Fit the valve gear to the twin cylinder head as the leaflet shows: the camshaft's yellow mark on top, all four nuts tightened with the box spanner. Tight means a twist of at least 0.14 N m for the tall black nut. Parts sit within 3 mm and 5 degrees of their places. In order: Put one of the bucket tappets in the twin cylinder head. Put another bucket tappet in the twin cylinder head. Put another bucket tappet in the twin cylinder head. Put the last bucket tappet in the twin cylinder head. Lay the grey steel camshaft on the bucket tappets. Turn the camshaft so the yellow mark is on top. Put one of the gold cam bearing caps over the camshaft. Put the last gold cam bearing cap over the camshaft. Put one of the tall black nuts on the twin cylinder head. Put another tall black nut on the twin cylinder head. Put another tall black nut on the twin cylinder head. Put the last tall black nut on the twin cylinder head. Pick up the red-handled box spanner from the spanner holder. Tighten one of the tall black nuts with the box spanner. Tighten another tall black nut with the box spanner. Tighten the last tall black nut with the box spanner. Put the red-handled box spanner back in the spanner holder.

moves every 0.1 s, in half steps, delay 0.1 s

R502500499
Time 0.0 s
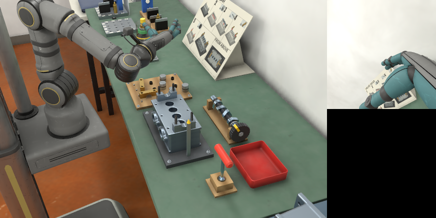C536 R494605509492483598600500508081t513490603i518589604m503590605e407586493

B496497500
B486490500
B473481500
R497498493 B463473500
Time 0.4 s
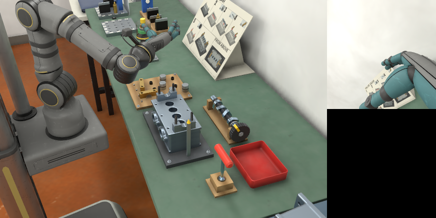C536 R492606505492483598600500508081t513490603i518589604m503590605e406586491

B456468500
B455468500
B459471500
B468477500
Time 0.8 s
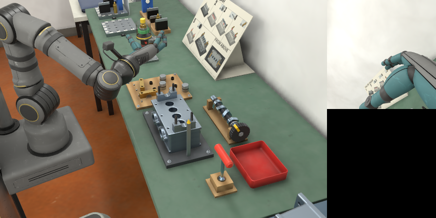C536 R483605487492482598600500508081t513490603i518589604m503590605e396586472

B480485500
hold
hold
hold
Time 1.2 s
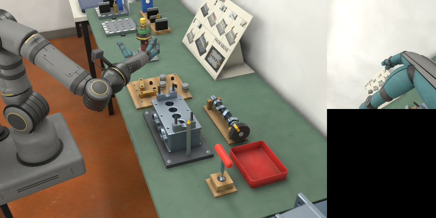C536 R478605477492482598600500508081t513490603i518589604m503590605e391586462

hold
hold
hold
hold
hold
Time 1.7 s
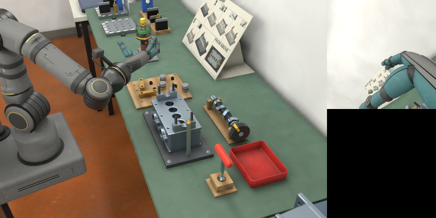C536 R478605477492483598600500508081t513490603i518589604m504590605e391586462

hold
Ri501500500m501500500
Ri502500500
Rm502500500
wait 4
R505510507487504499500t500504501i500493501m500496500
R509520511471510499500t500509501i500487501m500490500
R511528517460514497500t500511501i500486501m500488500
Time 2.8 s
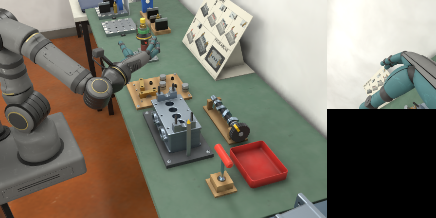C536 R478606477493484598600500507081t513490604i520587605m505589605e391586462

R511530517455516497500t500513500i500489500m500488500
R512530519455516497500t500511500i500490500m500488500
R512530519455516497500t500510500i500496500m500490500
R513532521455514497500t500506500i500496500m500495500
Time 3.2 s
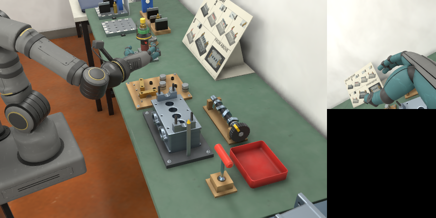C536 R480611480501507600600499499056t513505605i520571606m505574605e386586464

R511532521454514498500i500499500m500499500
R512532523454516498500t500511499i500493499m500496499
R512532523454516498500t500502500i500499500m500498500
R512532523455516497500t500509499i500495499m500494499
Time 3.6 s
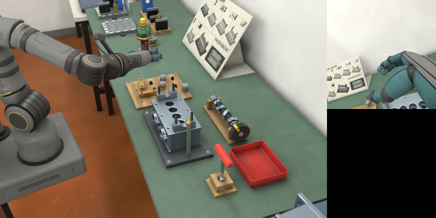C536 R482618484509533594600496491044t513512604i520567605m505569605e380587466

R513532521455516497500t500496500i500503500m500501500
R513532521455516497500
R514532522455514497500
R512532523455514497500
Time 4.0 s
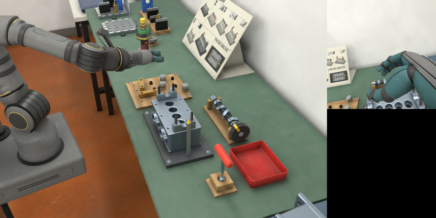C536 R484625487519558579598490483042t513513604i520567605m505567605e375588469

R512532523455514497500
R512532523455516495500
R513532525455516495500
R514532524455516495500
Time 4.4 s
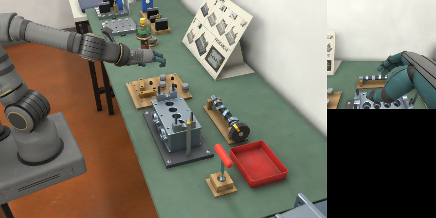C536 R486631491527576560596483479044t513512604i520568605m505568605e372590472

R514532524455516497500
R514534524455516497500
R513534525455514497500
R513534527455514497500
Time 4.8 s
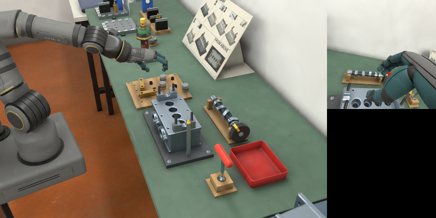C536 R488637494533587536594474476044t513512604i520568605m505568605e371591479

R513534525457514496500
R511528517469510498500
hold
hold
